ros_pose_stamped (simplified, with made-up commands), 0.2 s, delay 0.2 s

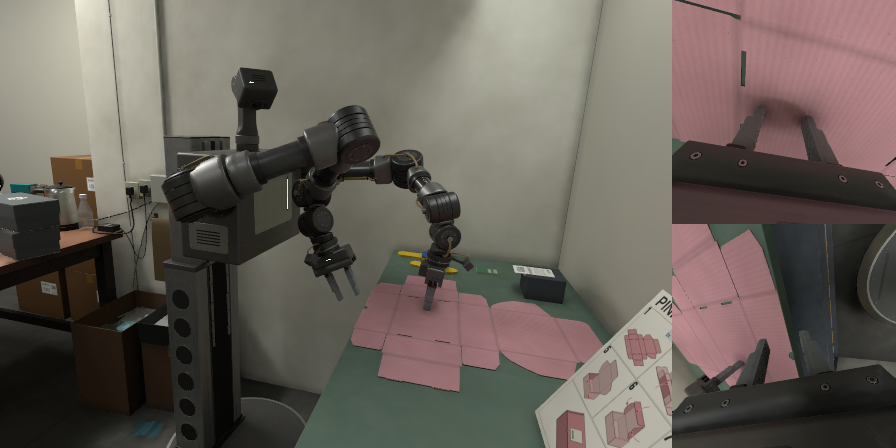R 365 -23 71, 45 3 -89, -89 -6 -46, 40. L 560 135 16, -13 -1 -99, 7 -100 0, 50. Base. Camera 662 -970 493, -33 92 -23, 94 34 3
right_pose: {position: {x: 0.3652, y: -0.0230, z: 0.0709}, orientation: {x: -0.709, y: 0.665, z: -0.159, w: 0.171}}
right_gripper: {position: 0.0404}
left_pose: {position: {x: 0.5605, y: 0.1348, z: 0.0162}, orientation: {x: 0.997, y: 0.034, z: -0.068, w: 0.002}}
left_gripper: {position: 0.0496}
base: {forward: 0.0000, left: 0.0000, turn_left: 0.000}

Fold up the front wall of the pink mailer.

right_pose: {position: {x: 0.3657, y: -0.0238, z: 0.0710}, orientation: {x: -0.709, y: 0.665, z: -0.159, w: 0.172}}
left_pose: {position: {x: 0.5431, y: 0.0989, z: 0.0120}, orientation: {x: 0.997, y: 0.033, z: -0.070, w: 0.001}}
left_gripper: {position: 0.0500}
